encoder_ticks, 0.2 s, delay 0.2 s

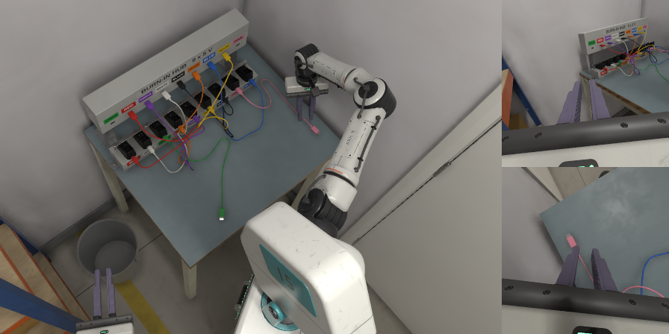R joints 33 105 -73 74 -65 74 -151, 157 -679 856, -23 14 -96, 89 43 -15, 25. L joints 42 57 -69 113 145 -5 91, 497 43 965, 51 -85 -17, -86 -51 -4, 16. Torso joints 375. Base. Camera 185 185 2254, 5 -40 -91, -93 -35 10
2422,3247,1217,2891,1312,2885,329,25,2526,2694,1258,3333,3698,1991,3083,16,375,0,0,2048

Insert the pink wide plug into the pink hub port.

2400,3296,1170,3012,1226,2798,143,25,2527,2693,1257,3333,3698,1991,3083,16,375,0,0,2048
